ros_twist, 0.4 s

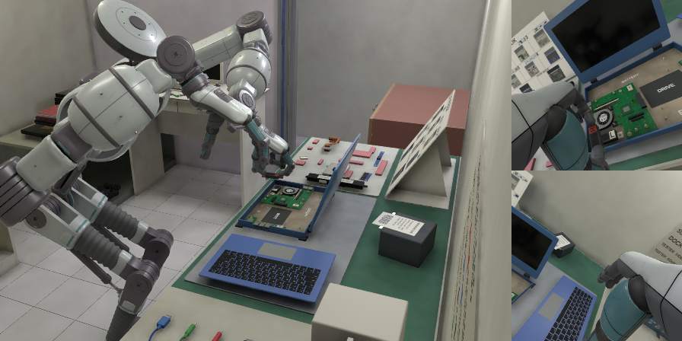R 560 -536 311, 1 0 -100, 97 -25 1, 119, tips 21 -14 152, 30 130 154, 6 130 155. L 620 -98 61, -1 2 -100, -99 11 1, 23, tips 24 -27 134, 25 -87 135, 9 -55 79. Base. Camera 718 -1581 754, -9 91 -41, 100 10 -1

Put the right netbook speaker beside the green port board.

right_twist: {linear: {x: 0.000, y: 0.000, z: 0.000}, angular: {x: 0.00, y: 0.00, z: 0.00}}
right_gripper: {position: 0.119}
right_thumb: {thumb_x: 0.000, thumb_y: 0.000, thumb_z: 0.000}
right_index: {index_x: 0.000, index_y: 0.000, index_z: 0.000}
right_middle: {middle_x: 0.000, middle_y: 0.000, middle_z: 0.000}
left_twist: {linear: {x: -0.029, y: -0.131, z: -0.001}, angular: {x: -0.02, y: 0.00, z: -1.66}}
left_gripper: {position: 0.008}
left_thumb: {thumb_x: 0.000, thumb_y: 0.000, thumb_z: 0.000}
left_index: {index_x: 0.000, index_y: 0.000, index_z: 0.000}
left_middle: {middle_x: 0.000, middle_y: 0.000, middle_z: 0.000}
cmd_vel: {linear: {x: 0.000, y: 0.000}, angular: {z: 0.000}}
